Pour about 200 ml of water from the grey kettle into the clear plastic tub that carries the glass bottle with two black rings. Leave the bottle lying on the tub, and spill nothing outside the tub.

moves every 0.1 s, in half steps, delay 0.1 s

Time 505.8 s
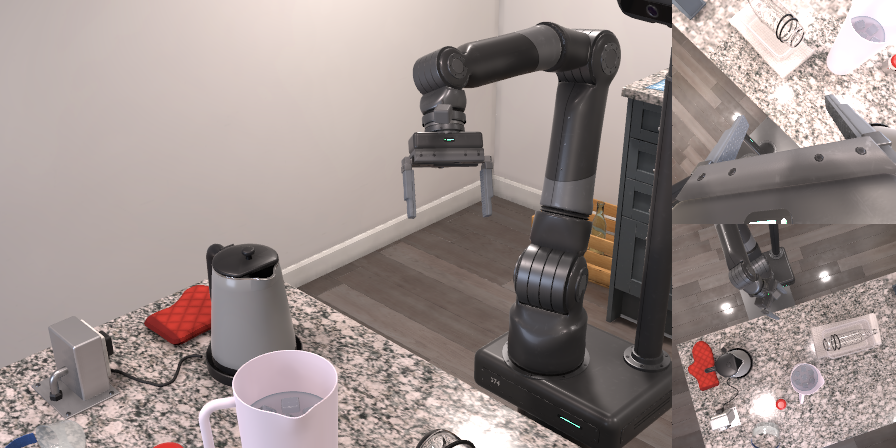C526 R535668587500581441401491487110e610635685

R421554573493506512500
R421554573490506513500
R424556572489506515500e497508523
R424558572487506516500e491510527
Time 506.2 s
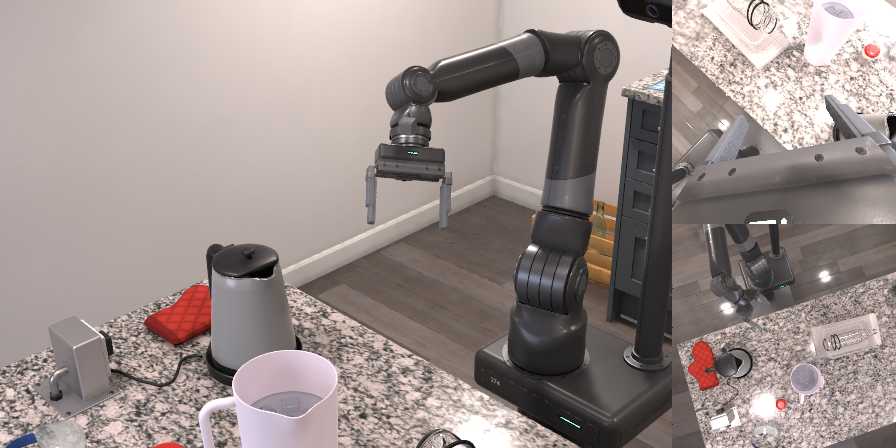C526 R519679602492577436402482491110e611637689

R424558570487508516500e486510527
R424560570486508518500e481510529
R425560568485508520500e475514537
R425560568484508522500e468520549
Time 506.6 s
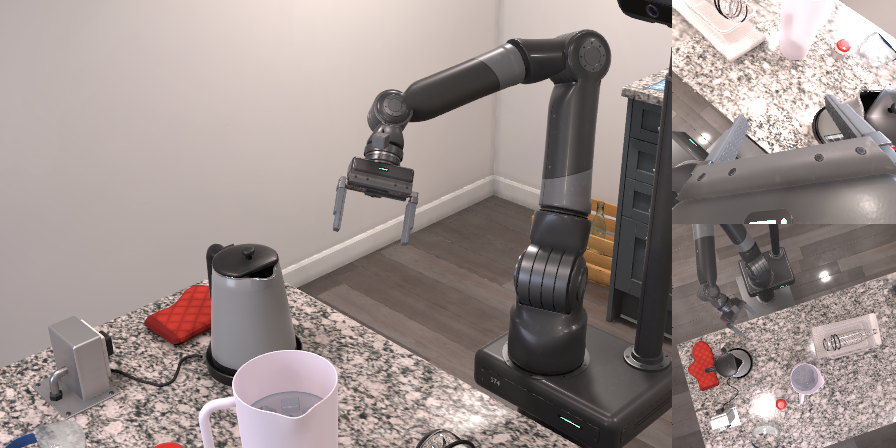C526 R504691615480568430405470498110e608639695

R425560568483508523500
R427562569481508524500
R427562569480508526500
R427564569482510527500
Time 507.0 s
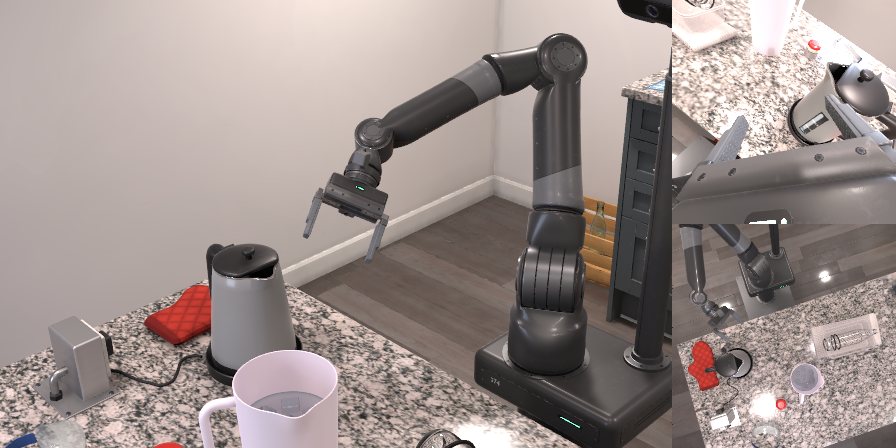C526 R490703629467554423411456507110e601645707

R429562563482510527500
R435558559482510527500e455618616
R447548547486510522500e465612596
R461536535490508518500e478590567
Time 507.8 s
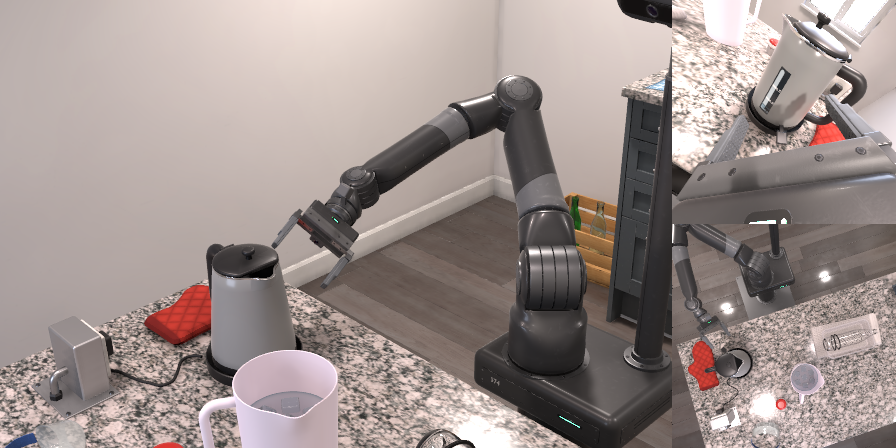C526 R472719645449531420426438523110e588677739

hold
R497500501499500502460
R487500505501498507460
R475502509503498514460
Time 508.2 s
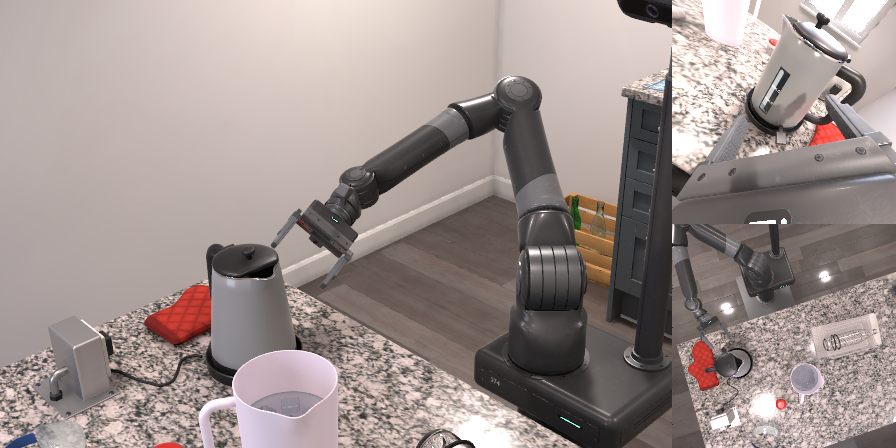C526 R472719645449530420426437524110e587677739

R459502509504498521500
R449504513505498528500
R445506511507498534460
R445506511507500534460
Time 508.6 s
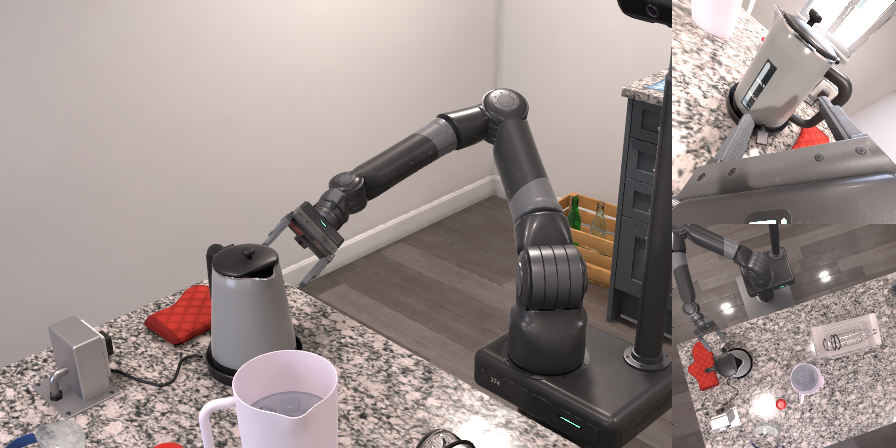C526 R463720647446524420437425520089e581685743

R450506505509500534464
R451506503509500534500
R457506499508500536500
R460506498509502534500
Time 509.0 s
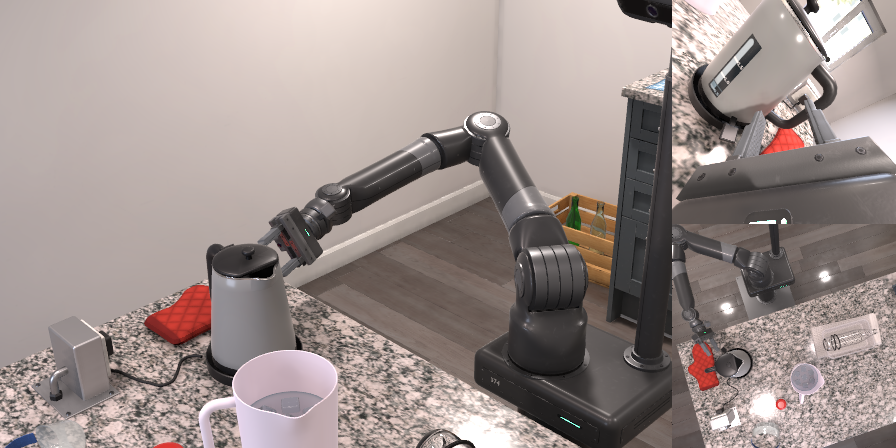C526 R453721648441515421457411515053e573699748

R464508493509502534500
R467506490509504534500
R472506488510504533500
R480504487509504530500e474544500
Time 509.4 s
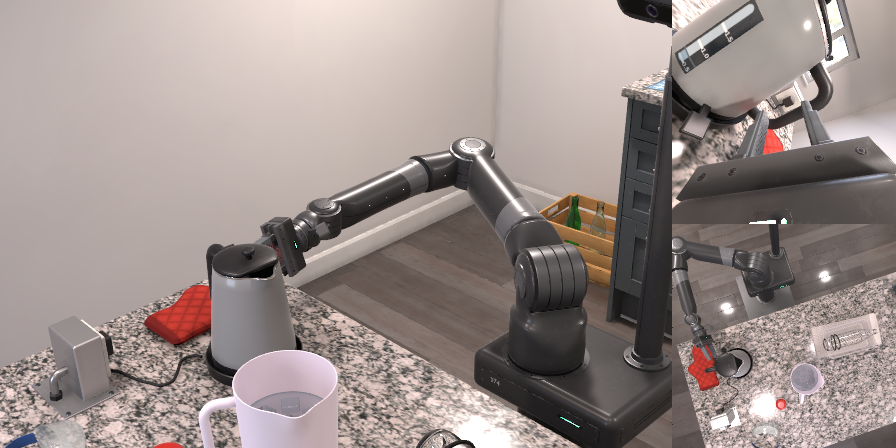C526 R446722647437506422480403509048e566715751

R485504489508504523500e482520497
R491504492506502516500e488508497
R495502496e494502498
R498502499e498500499
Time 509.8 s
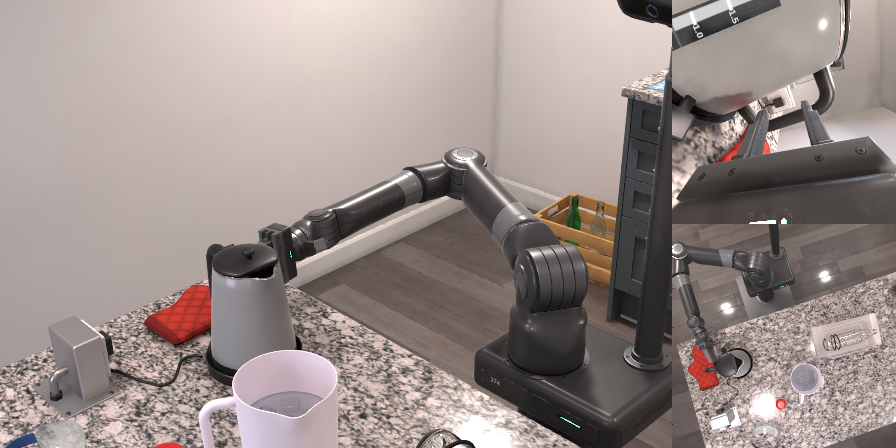C526 R443723645436500424494400504048e561721750

Re500498500
hold
hold
R492500492
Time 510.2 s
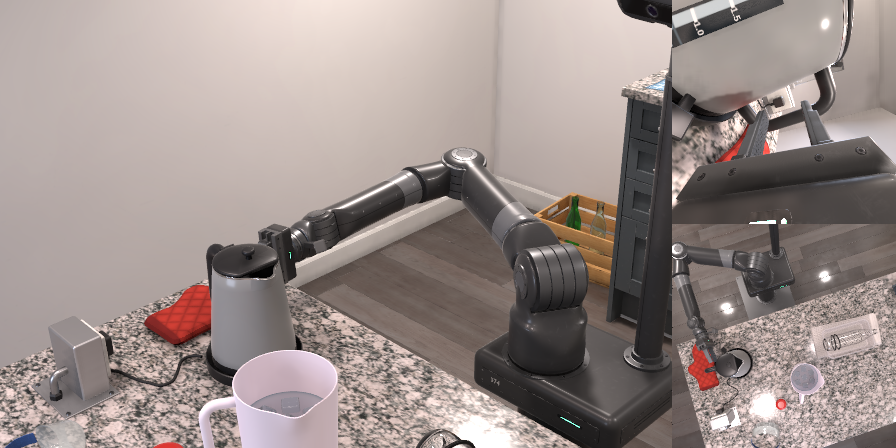C526 R443723645436500424494400504048e561721750

R481498483
R471498472
R465498465e453500482
R463500460e448500480
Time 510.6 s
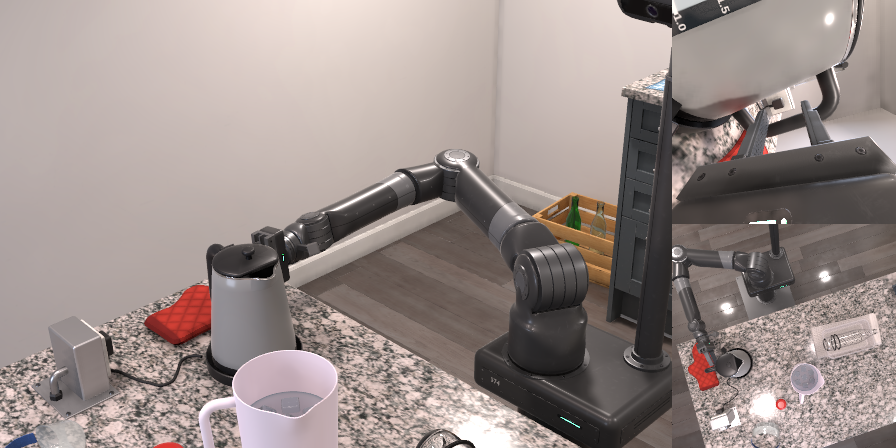C526 R439723641436500423494400504048e557721749

R463500460e449500478
R468500462e457502479
R474500469e464502482
R480500476e471502486
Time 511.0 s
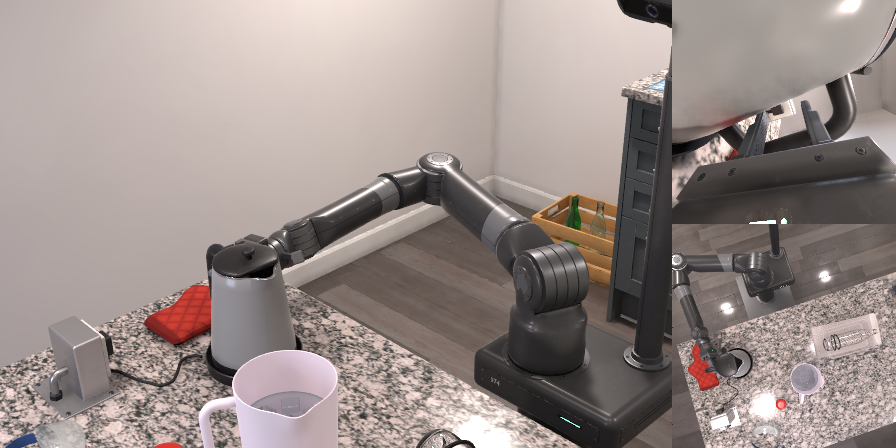C526 R432723634436500423494400504048e547721744

R483498480e475500487
R487498484e482500490
Re491500496
R499500497
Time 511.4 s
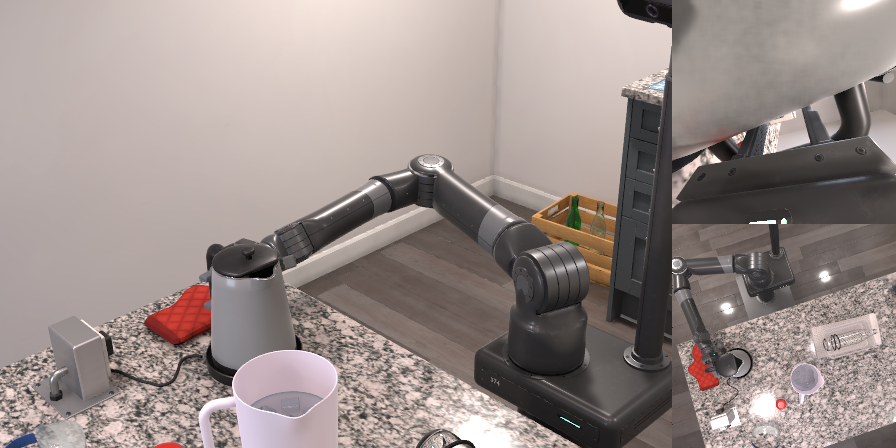C526 R429723630436500424494400505048e542721742

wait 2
R500500500500500500540
R500500500500500500540
R500500500500500500540
R500498500500500500540
R500498500500500500540
R500500500500500500540
R500500500500500500540
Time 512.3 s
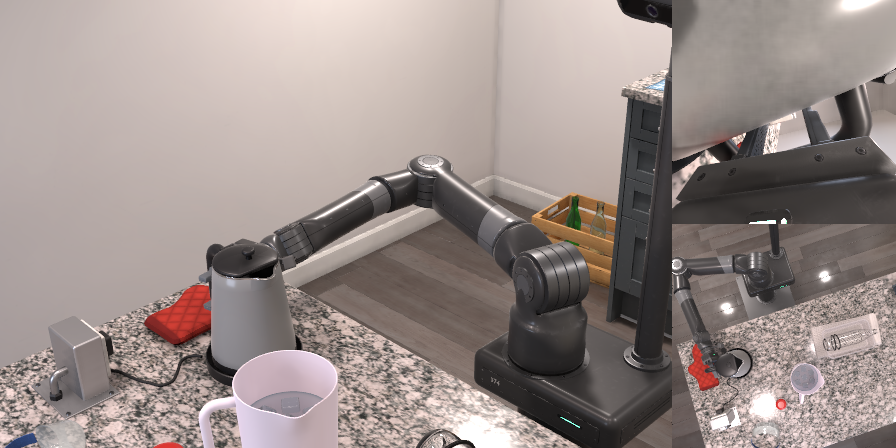C526 R429723630436500424494400505048e541721742

R500500500500500500540
R500498500500500500540
R500500500500500500534
hold
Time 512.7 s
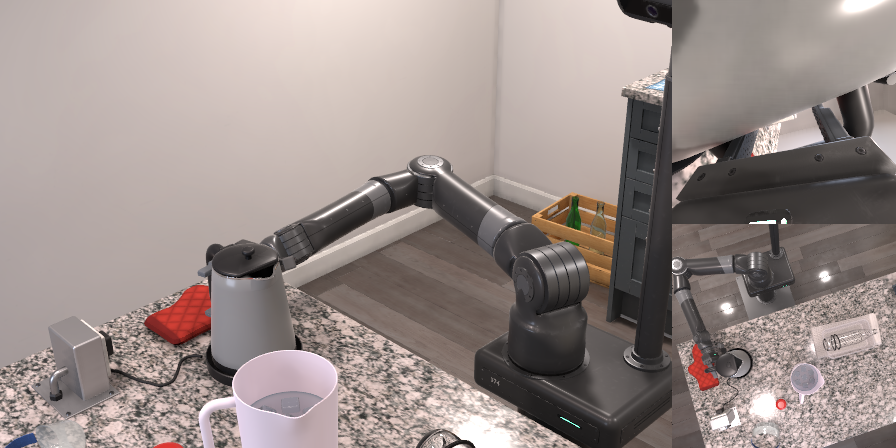C526 R429723630436500424494400505079e541721742

hold
hold
hold
hold
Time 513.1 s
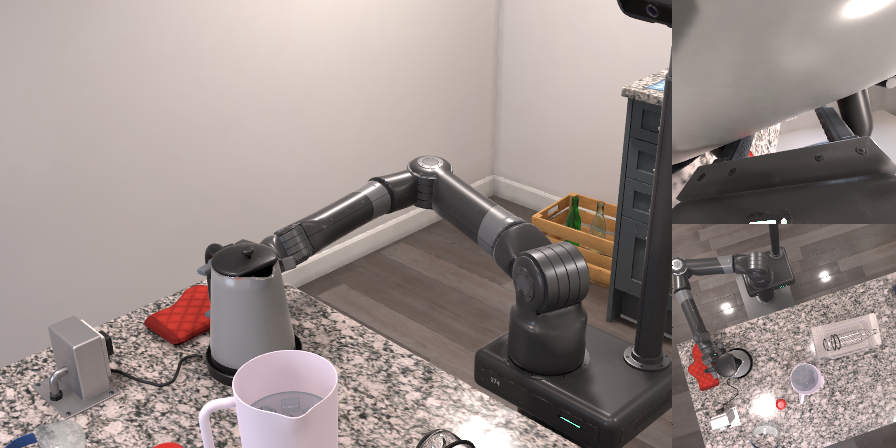C526 R429723630435500424495400504081e541722742

hold
hold
hold
hold
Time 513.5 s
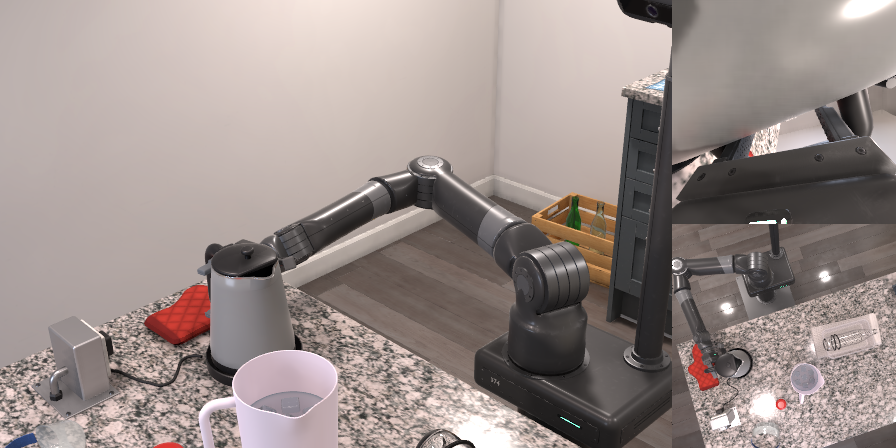C526 R429723630435500424495400504081e541722742

hold
hold
hold
hold
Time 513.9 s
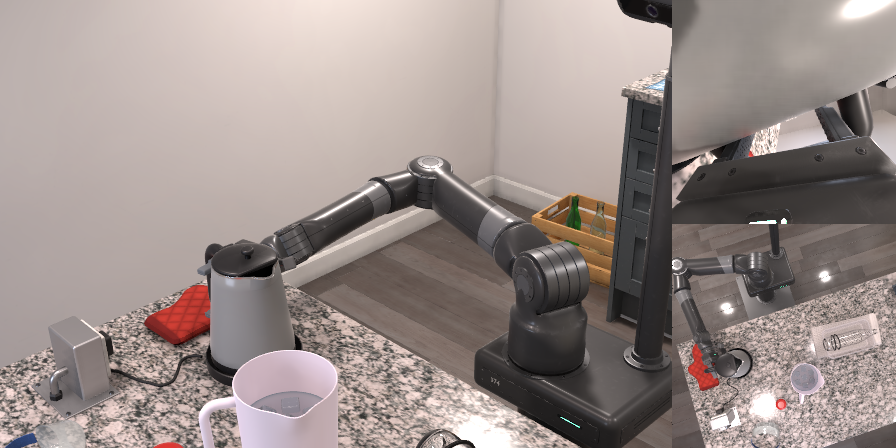C526 R429723630435500424495400504081e541722742

hold
hold
hold
hold
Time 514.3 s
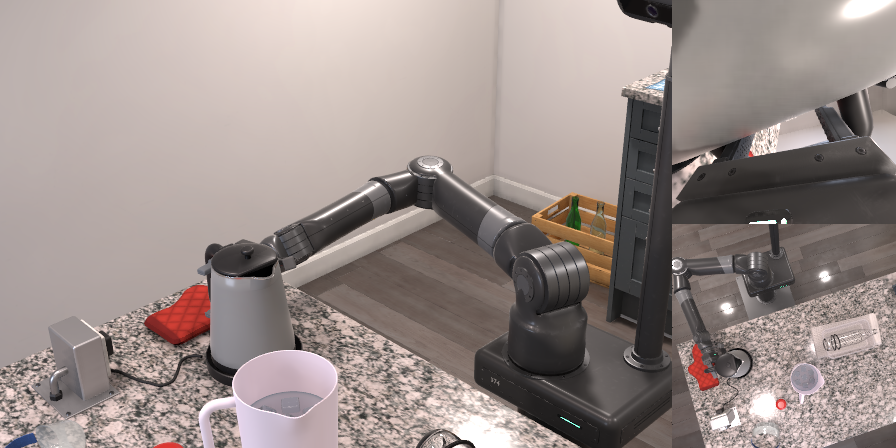C526 R429723630435500424495400504081e541722742

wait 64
R502486501
R503470499
R503448497
R505430493496500498500
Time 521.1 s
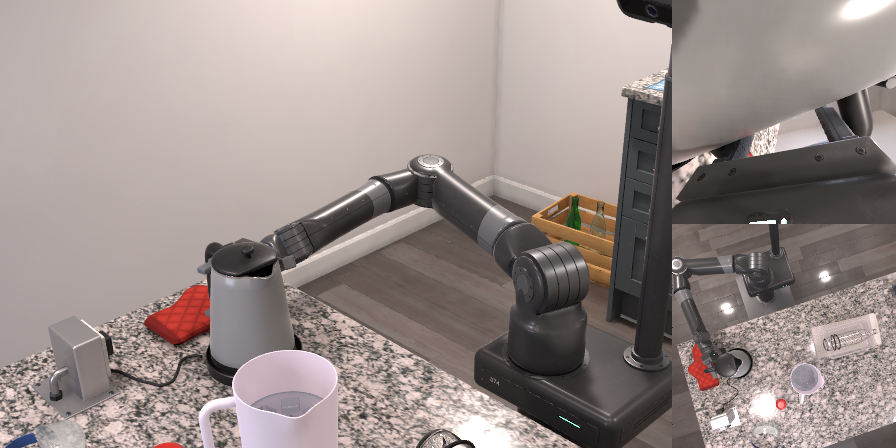C526 R429722630435500424496400503081e542720742

R508410492
R512394488
R519382482496502494500
R525382476
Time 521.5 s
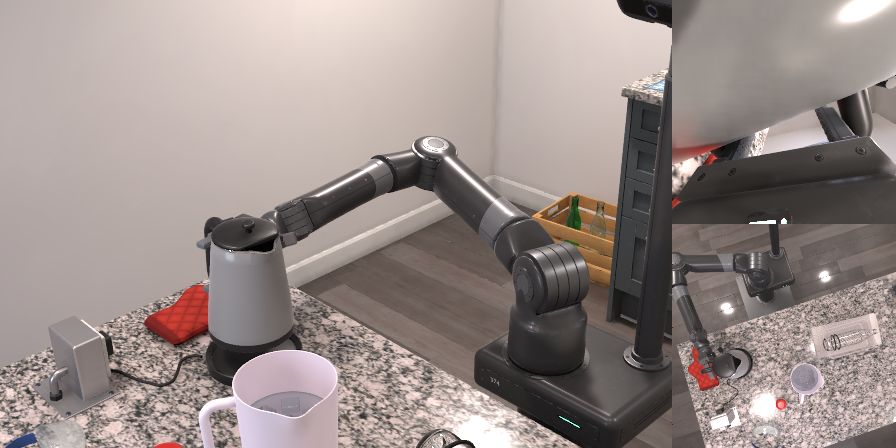C526 R430706628435500424497400503081e543707740

R532384470495504496500
R539390465
R549400456495504496500
R560410447495506496500e515458485
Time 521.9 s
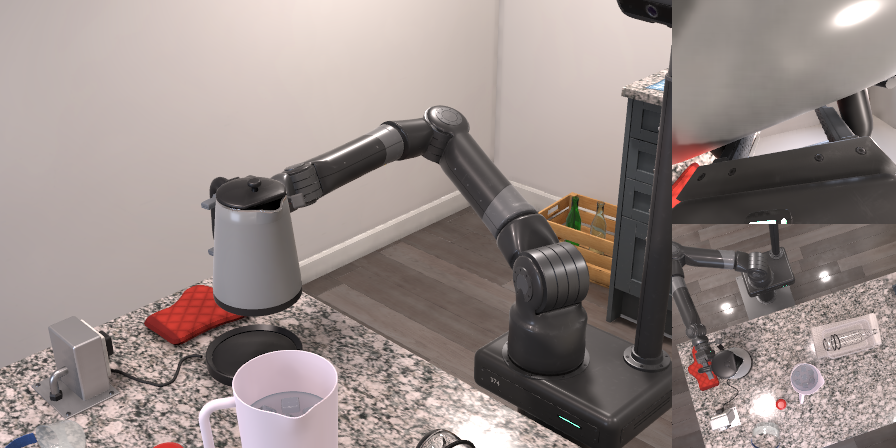C526 R436685622434500425497400503081e548689735

R567424440495508496500e501488494
R573436436495506496500e490498493
R580446430497506497500e484492487
R583454429497508497500
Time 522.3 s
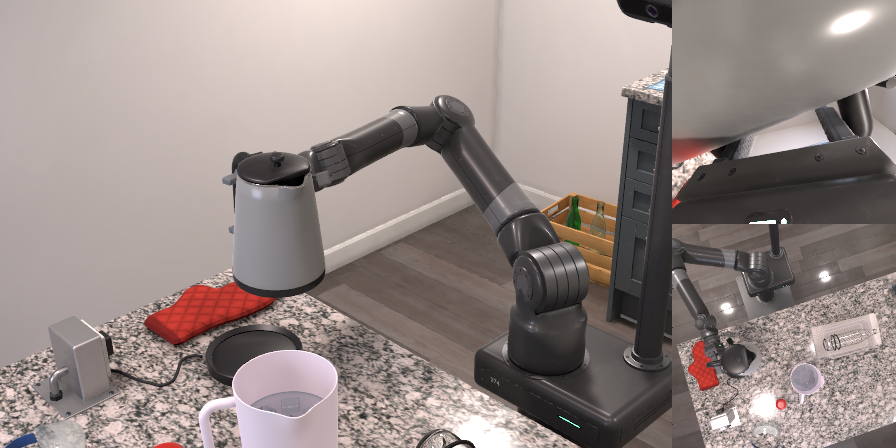C526 R449670611430500429498400502081e549684733

R586462426497510497500
R585466428499510497500e485462465
R586472426501508498500
R586474426503508499500
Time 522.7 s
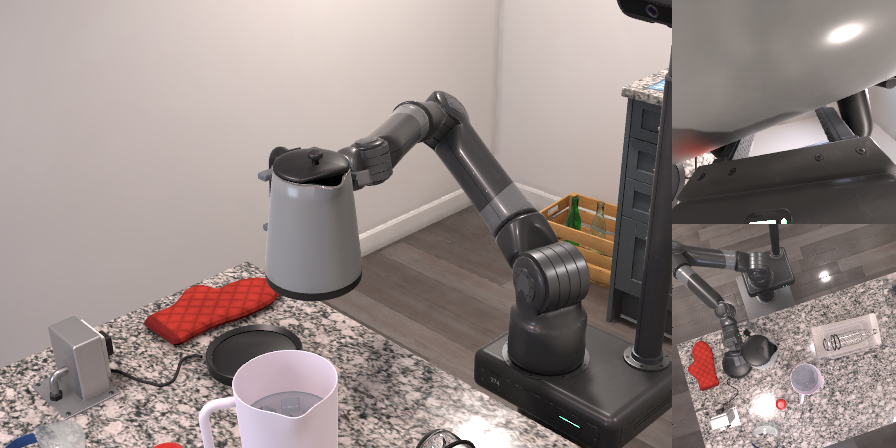C526 R466663597425500434499400500081e546679728

R588476427502510501500e504428441
R588478427504510502500e506428435
R588484427504510500500e514424428
R588486427506510501500e524420419
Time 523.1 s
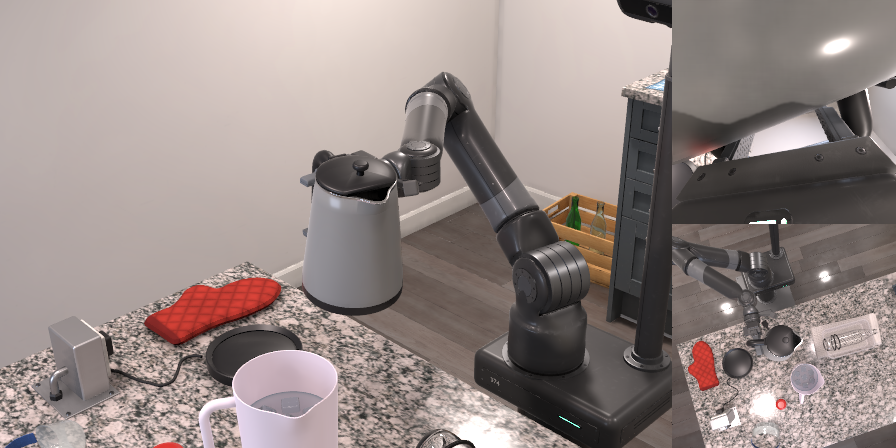C526 R483660582420501440502400495081e547664716

R589490425508510501500e529422412
R588494427512510503500e535426408
R589502425514510504500e539430404
R585508428514510504500e544434402
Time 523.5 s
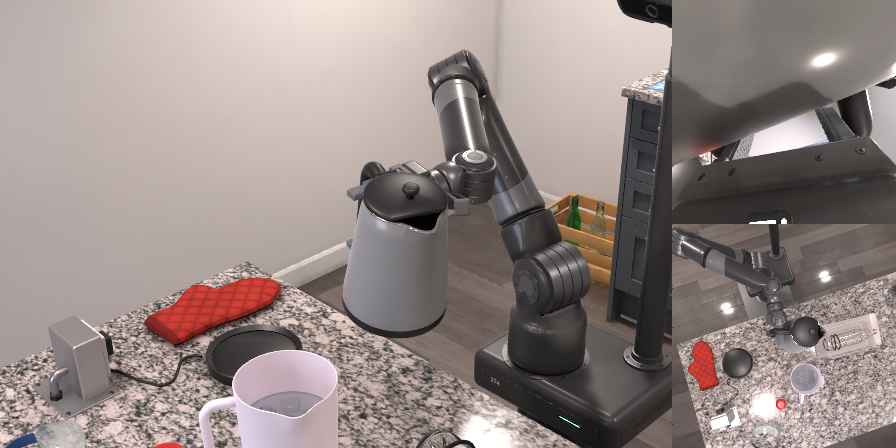C526 R500659567416504447505401484081e553648698

R586514426516508503500e551440398
R585518428518508503500e558448396
R585526428520508504500e563454394
R581530428522508505500e570462393
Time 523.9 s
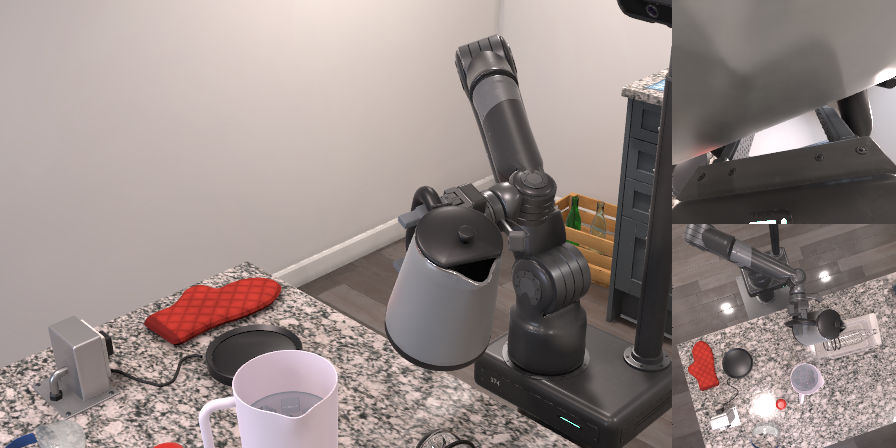C526 R517663552412508453508405469081e564635677

R579534427525506507500e577470392
R575536428528506506500e583478394
R568536429530506506500
R560532432530504506500
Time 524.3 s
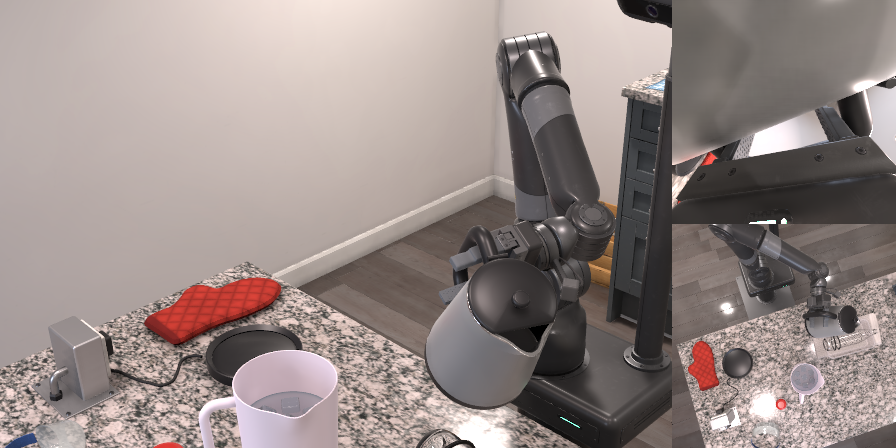C526 R533671538409511460512415449081e580628655

R548530438531502504500
R540528441531502504500
R531522448530502506500
R523518456526502505500
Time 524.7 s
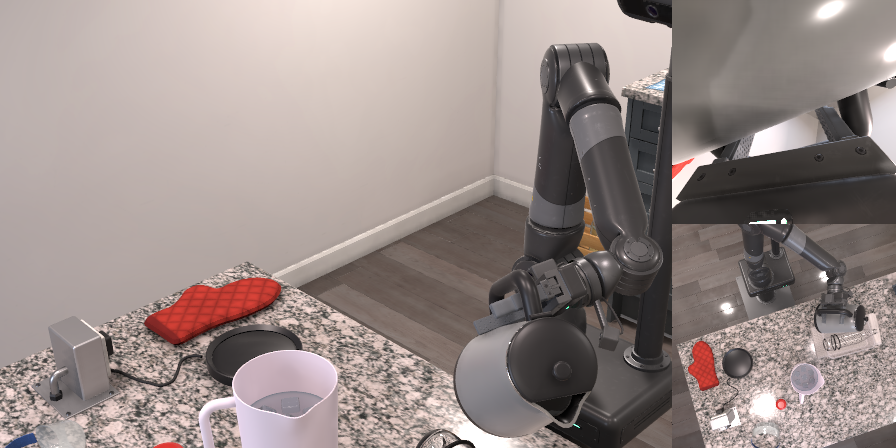C526 R543679525407516466514431429081e595628637

R513510471521500502500
R507504479513500501500
R502498490506500501500
hold
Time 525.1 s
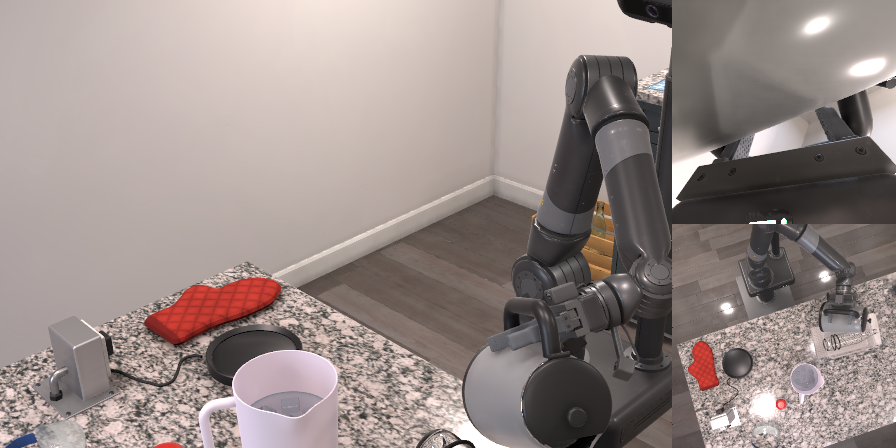C526 R547682518406518470516444418081e603631627

hold
hold
hold
hold
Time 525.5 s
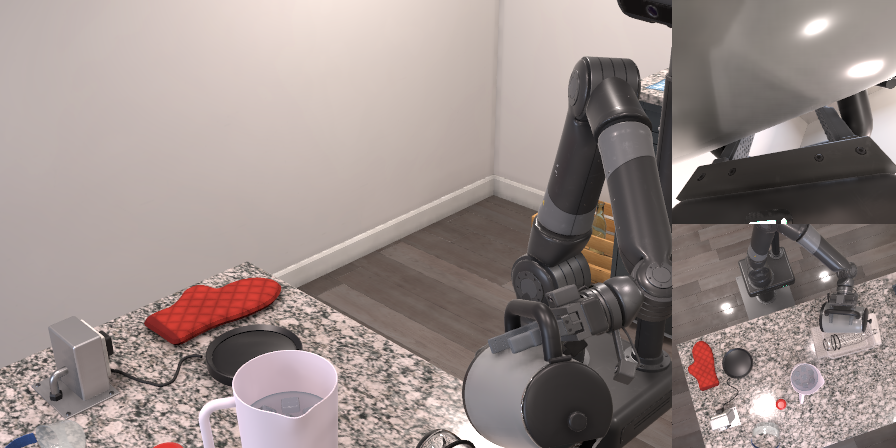C526 R547683517406517470516445418081e603631626

hold
hold
hold
hold
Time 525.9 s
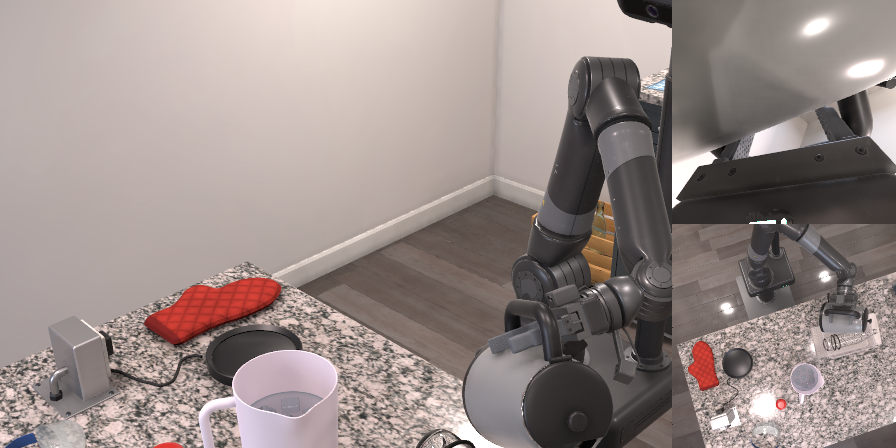C526 R547683517406517470516445418081e603631626

hold
hold
hold
hold
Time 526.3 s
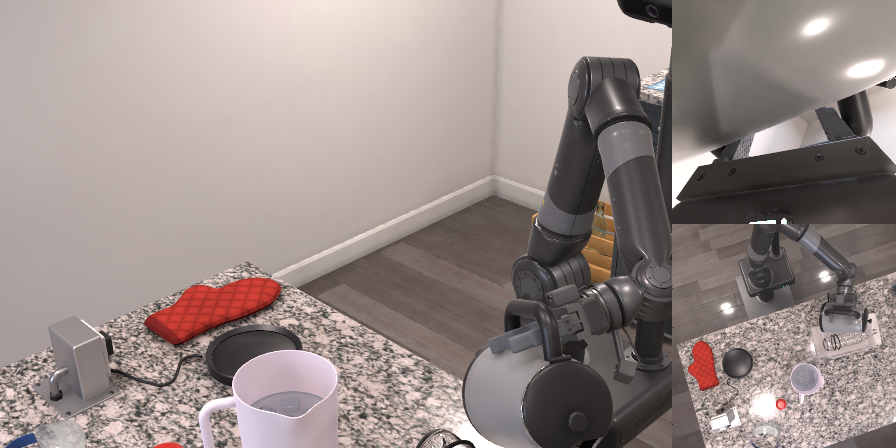C526 R547683517406517470516445418081e603631626

hold
hold
hold
hold
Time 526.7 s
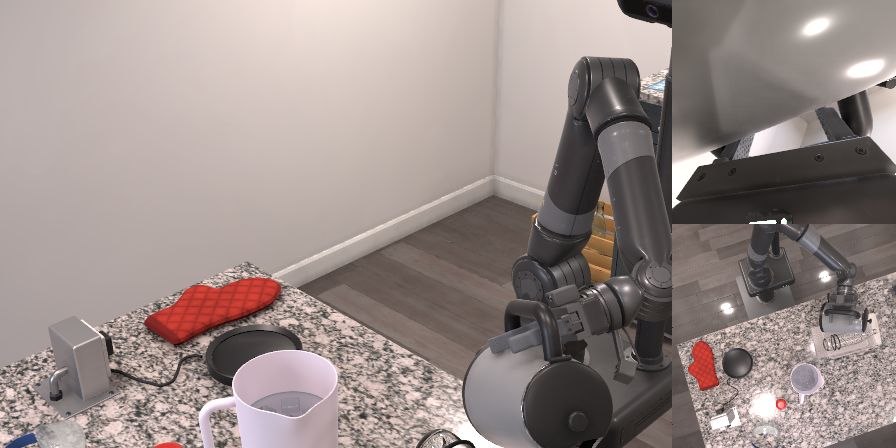C526 R547683517406517470516445418081e603631626

hold
hold
hold
hold
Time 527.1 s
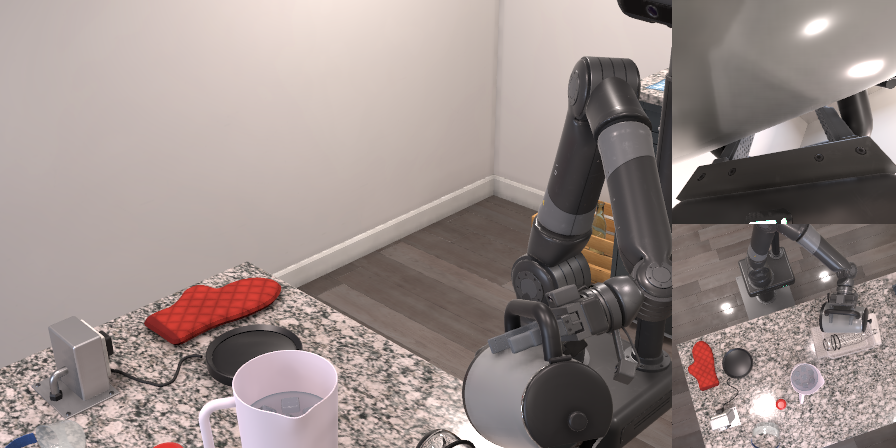C526 R547683517406517470516445418081e603631626

hold
hold
hold
hold
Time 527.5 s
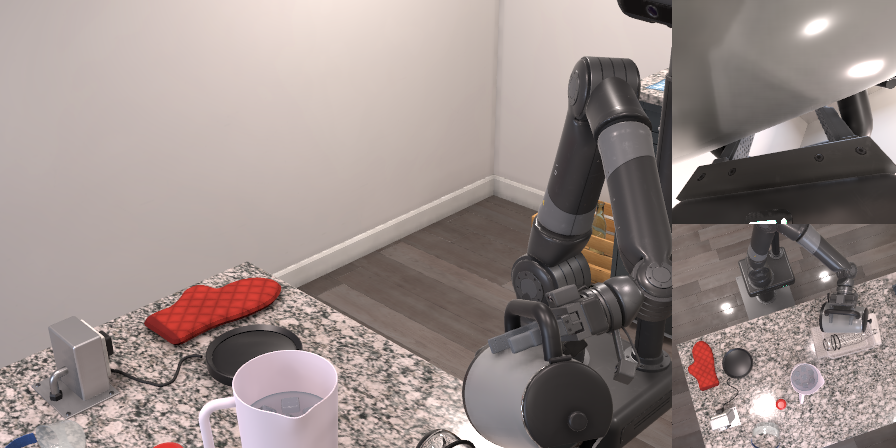C526 R547683517406517470516445418081e603631626

hold
hold
hold
hold
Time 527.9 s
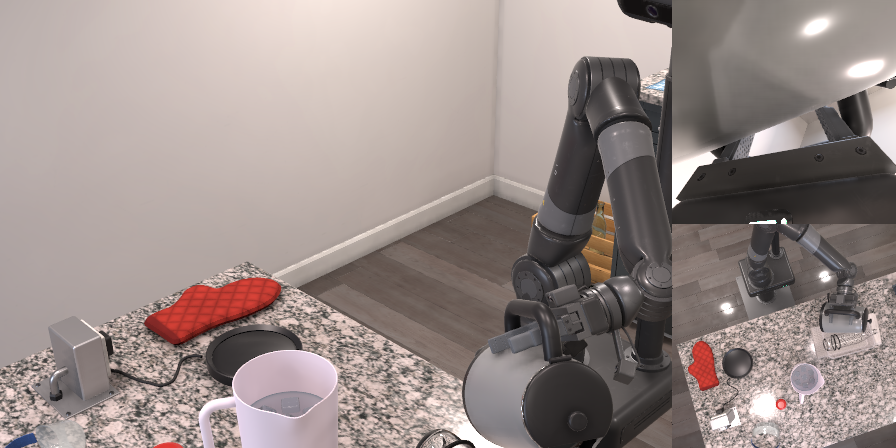C526 R547683517406517470516445418081e603631626

hold
hold
hold
hold
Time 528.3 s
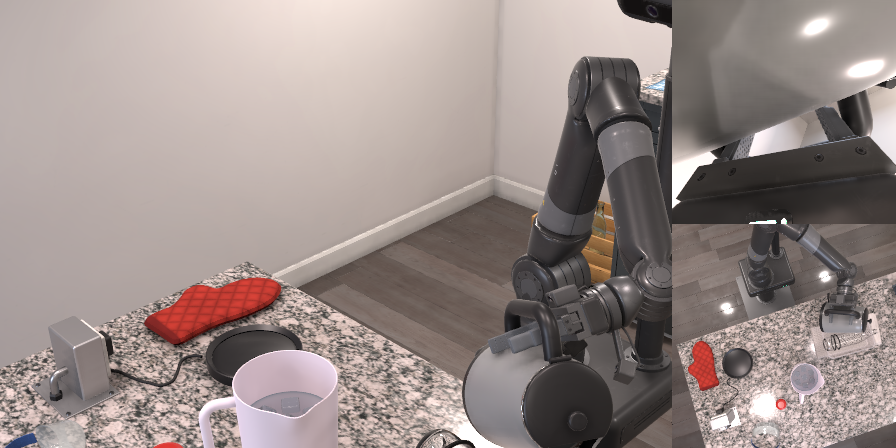C526 R547683517406517470516445418081e603631626

hold
hold
hold
hold
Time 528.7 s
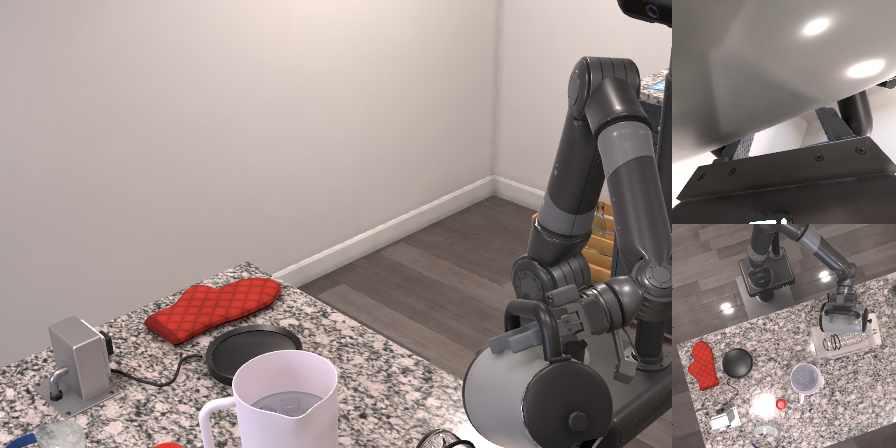C526 R547683517406517470516445418081e603631626

hold
hold
hold
hold
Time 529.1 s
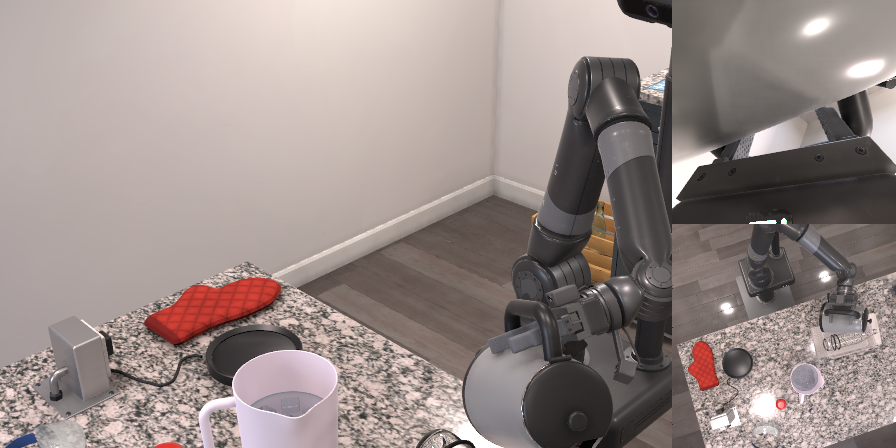C526 R547683517406517470516445418081e603631626

hold
hold
R497496501503500499500
R495498502507500499500
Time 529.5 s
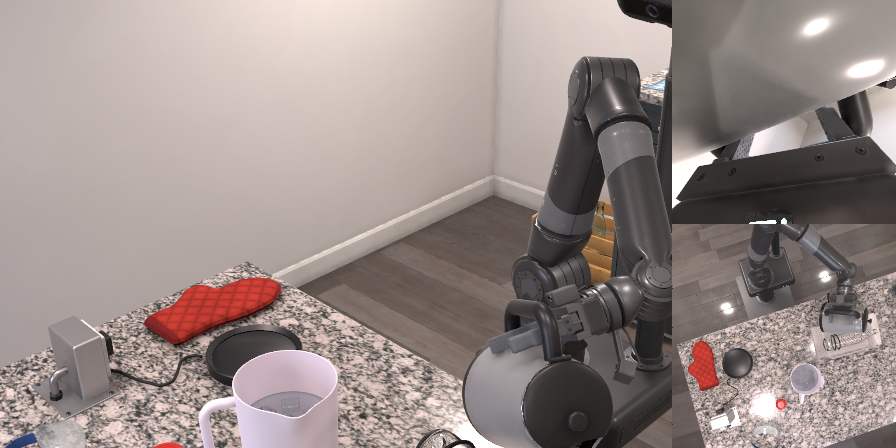C526 R547683517406517470516445418081e603631626

R492500503511500500500
R495500502511500500500
R498500499508500501500
R502498496504500500500
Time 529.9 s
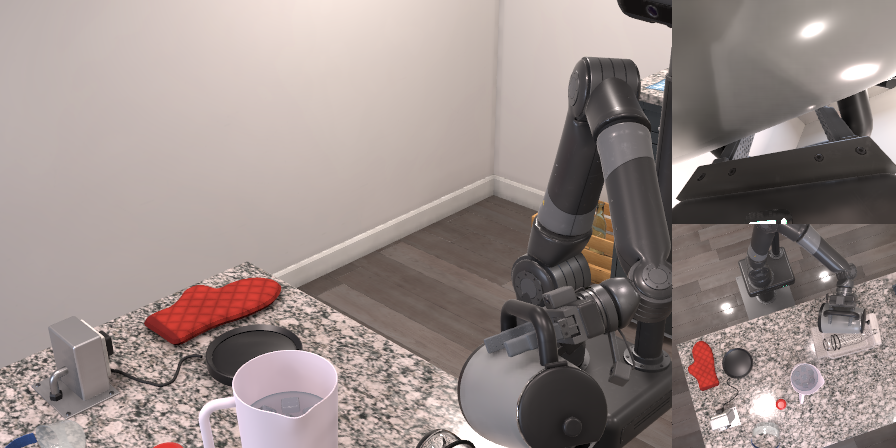C526 R545684518406518471517450415081e603631626

R503496497504500500500
R502496496505500498500
R502498496507500499500
R502498494506500501500
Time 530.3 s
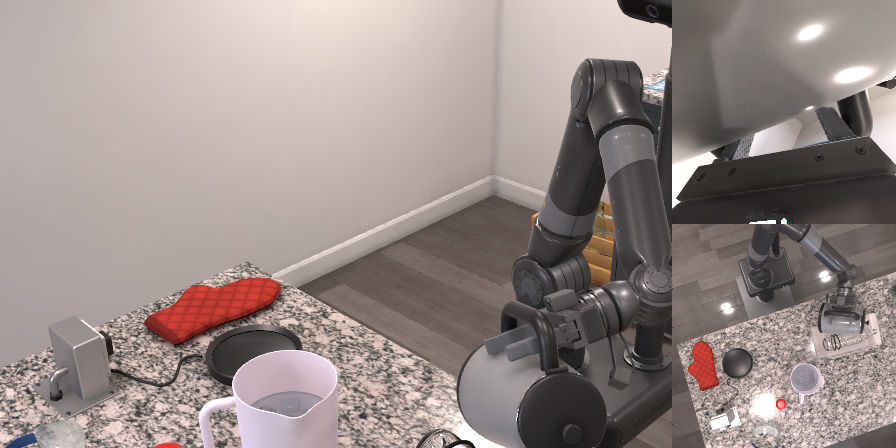C526 R546684517406518472517454413081e604631625

R504498495506500501500
R502496494504500500500
R502496496505500498500
R502494496506500501500
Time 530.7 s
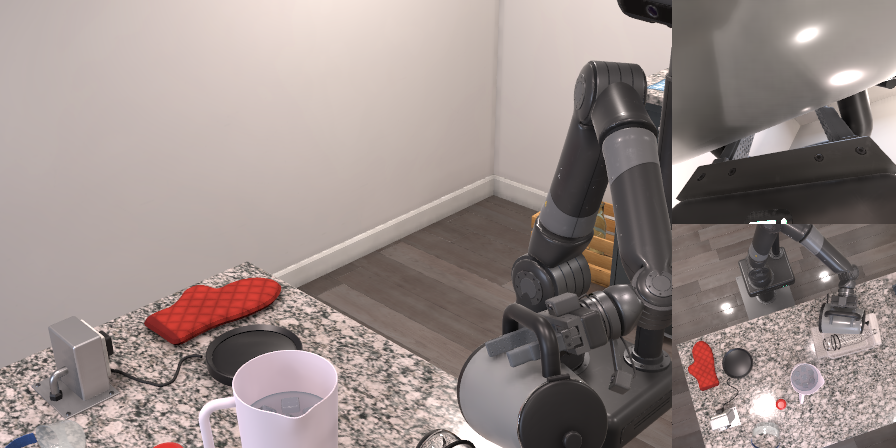C526 R546685516406519473517458411081e605632623

R502494496506500501500e510502498
R502496494506500501500
R502496494507500499500
R502496494507500499500
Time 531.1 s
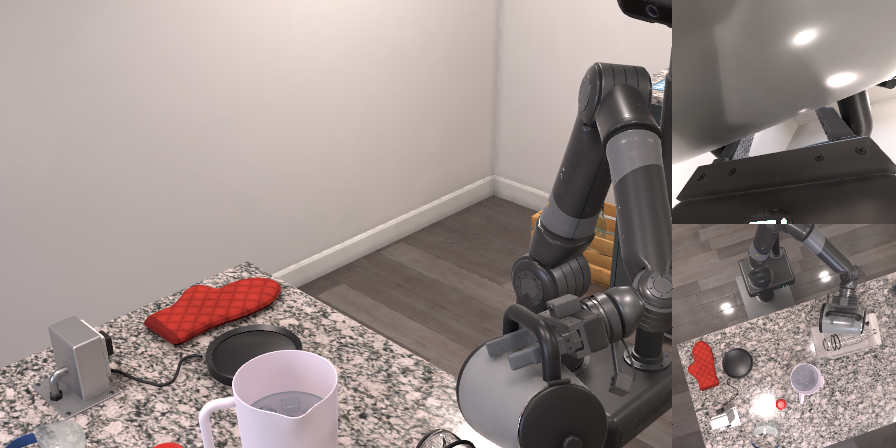C526 R546685514405519473518461410081e607632622

R502494496
R502494494504500500500
R501494498504500500500
hold
